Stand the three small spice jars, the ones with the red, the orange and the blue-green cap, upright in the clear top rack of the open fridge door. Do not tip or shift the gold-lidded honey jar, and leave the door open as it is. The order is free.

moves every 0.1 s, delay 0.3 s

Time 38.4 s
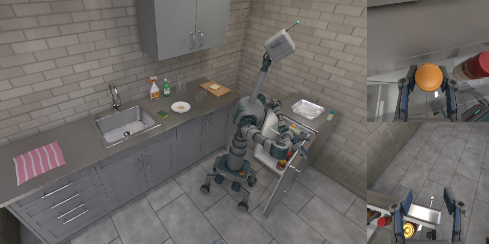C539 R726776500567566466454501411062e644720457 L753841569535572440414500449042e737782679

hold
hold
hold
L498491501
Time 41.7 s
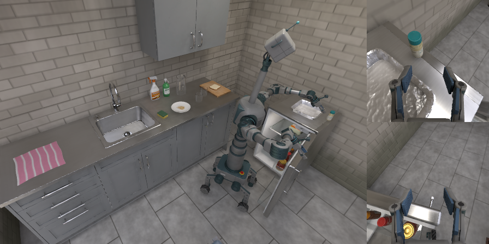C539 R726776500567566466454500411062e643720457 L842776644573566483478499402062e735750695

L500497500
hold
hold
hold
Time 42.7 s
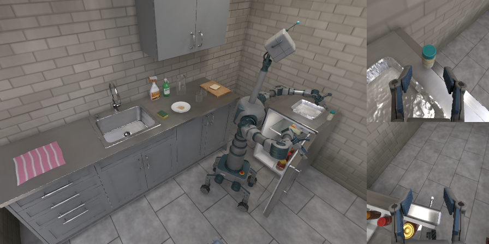C539 R726776500567566466454500411062e643720457 L849774648574566488484499401062e738751692

L500499499500500500534
L507505498
L515513496
L523520494
L528523494
L526521494
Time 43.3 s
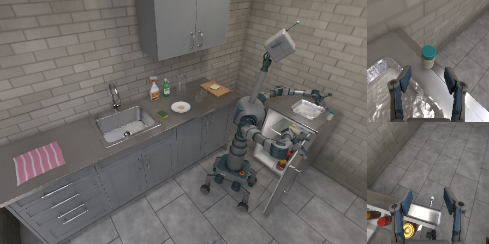C539 R726776500567565466454500411062e643720457 L851777647574566487484499401079e740752689

L521517495
L516513496
L512509497
L506504498
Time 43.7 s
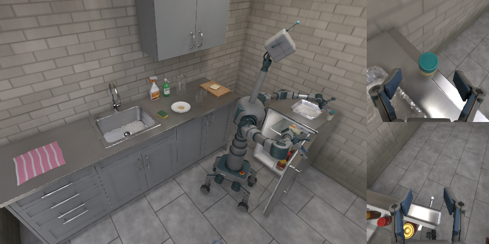C539 R726776500567566466454500411062e643720457 L863787645574566487484499401096e747756676

L500500499501499499500
hold
L498497500
L498497500500500500460
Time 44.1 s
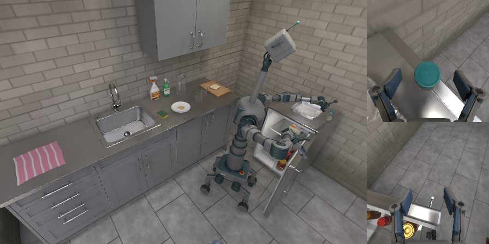C539 R726776500567566466454500411062e643720457 L868791644574566488484499401096e750758671

L498498500500500500460
L498498500500500499460
L498498500500500499460
L498497500500500500460
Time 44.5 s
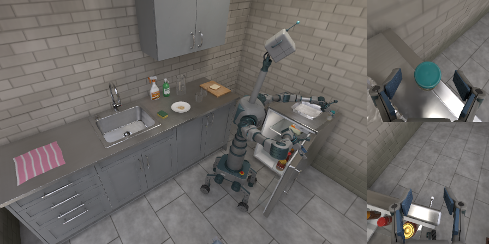C539 R726776500567566466454500411062e643720457 L868791644574566488484500401086e750757672

L498497500500500500460
L498495499
L497484498
L493471496500501500500
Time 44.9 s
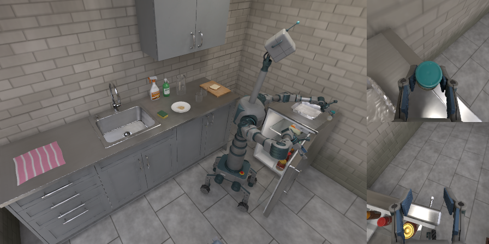C539 R726776500567566466454500411062e643720457 L868791644575565488484500401041e750758672

L482465488500504500500
L471467479500507500500
L462477474500509500500
L456488471500510500500
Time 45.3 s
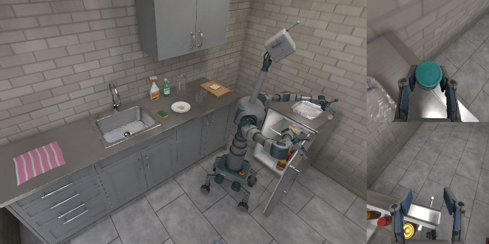C539 R726776500567566466454500411062e643720457 L866784643575565487483500401041e748755675

L452494472500511501500e484495525
L450494475499511501500
L449492479499511501500
L448493482500511501500
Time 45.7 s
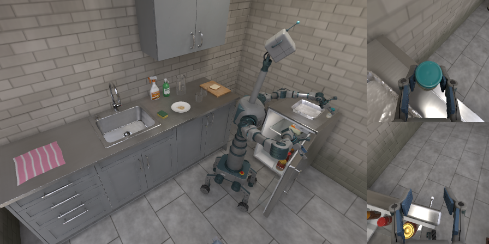C539 R726776500567566466454500411062e643720457 L849776631573565478471501404041e741752687

L447493484500511501500
L447495484500511501500
L447499483500511501500
L449505481500511501500
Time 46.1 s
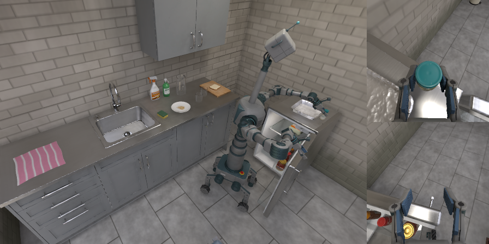C539 R726776500567566466454500411062e643720457 L827773623569565467456501410041e732749698

L451511478500512500500
L454516476500512500500
L457521474500511501500
L460526473500511501500
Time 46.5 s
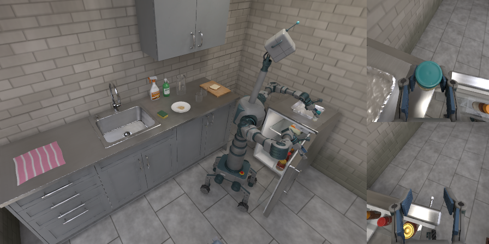C539 R726776500567566466454500411062e643720457 L805775615562565457442501418041e725746705

L462530472500511501500
L464531472500511500500
L466532472500511500500
L468533474500510500500
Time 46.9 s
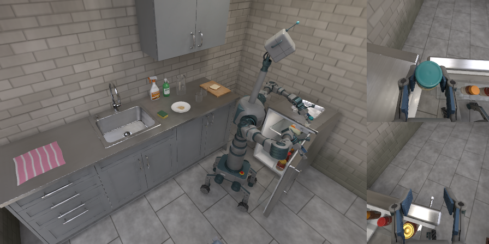C539 R726776500567566466454500411062e643720457 L787785604554565447430501429041e724747705

L471535475500509500500
L476537478500508500500e512519486
L485533485500505500500
L493525492
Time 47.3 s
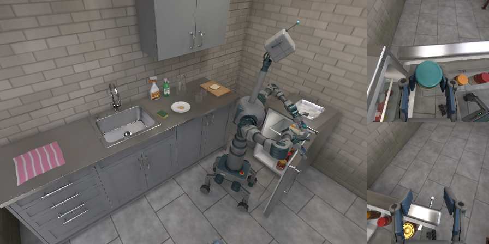C539 R726776500567566466454500411062e644720457 L773800593545565439420501441041e728754701

L497513497
L498502499
hold
L499498500
